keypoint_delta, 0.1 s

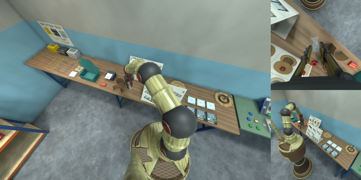R -64 879 563, -1 100 1, -93 0 -36, 30. Base. Camera 1883, 0 87 50, 100 0 0

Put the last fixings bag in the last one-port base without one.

R532446492495500497505500497
